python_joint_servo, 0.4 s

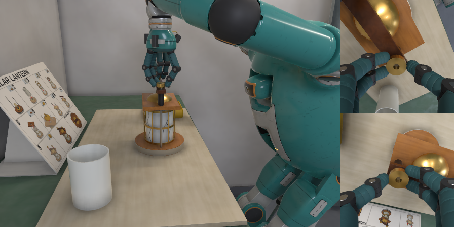R joints 140 54 -96 95 -61 84 137, 485 -72 248, 0 0 -100, -33 94 0, 22, tips 0 -20 146, 12 19 147, -12 19 146. L joints 120 51 -68 95 -75 101 -142, 485 66 248, 0 0 -100, -82 58 0, 23, tips 0 21 145, 12 -18 146, -12 -19 146. Torso joints 409. Base. Camera 549 830 403, -11 -94 -31, -99 11 1
right.servo_j([2.435, 0.940, -1.674, 1.662, -1.061, 1.468, 2.388])
right.gripper.move(0.022)
right.move_thumb(0.000, -0.020, 0.146)
right.move_index(0.012, 0.019, 0.147)
right.move_middle(-0.012, 0.019, 0.146)
left.servo_j([2.102, 0.882, -1.181, 1.651, -1.309, 1.761, -2.480])
left.gripper.move(0.023)
left.move_thumb(0.000, 0.021, 0.145)
left.move_index(0.012, -0.018, 0.146)
left.move_middle(-0.012, -0.019, 0.146)
torso.move(0.409)
base.move(0.000, 0.000, 0.000)

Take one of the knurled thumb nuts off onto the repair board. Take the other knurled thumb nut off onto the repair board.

right.servo_j([2.380, 0.940, -1.596, 1.661, -1.105, 1.510, 1.763])
right.gripper.move(0.003)
right.move_thumb(0.000, 0.003, 0.135)
right.move_index(0.012, 0.002, 0.139)
right.move_middle(-0.012, 0.003, 0.140)
left.servo_j([2.140, 0.895, -1.241, 1.652, -1.278, 1.719, -1.847])
left.gripper.move(0.003)
left.move_thumb(0.000, -0.002, 0.135)
left.move_index(0.012, -0.001, 0.139)
left.move_middle(-0.012, -0.001, 0.140)
